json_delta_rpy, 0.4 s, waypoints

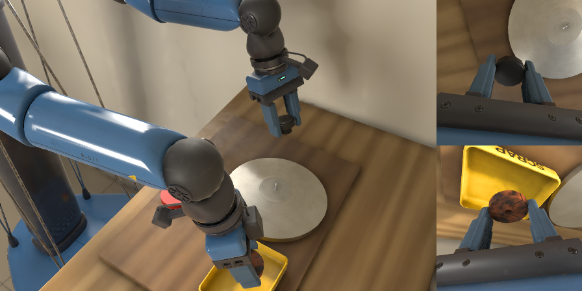R 613 -123 72, 30 17 -94, -48 88 0, 53. L 550 169 108, 34 -3 -94, -47 -87 -14, 40. Base. Camera 726 -430 627, -35 64 -69, 88 48 0

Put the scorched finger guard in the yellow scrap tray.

{"right": {"position": {"x": -2.4, "y": -0.5, "z": -36.5}, "rotation": {"roll": 0.0, "pitch": -0.2, "yaw": 0.0}, "grip": 0.45}, "left": {"position": {"x": 0.3, "y": 0.1, "z": -0.1}, "grip": 0.31}, "base": {"forward": 0.2, "left": 0.1, "turn_left": 0.0}}
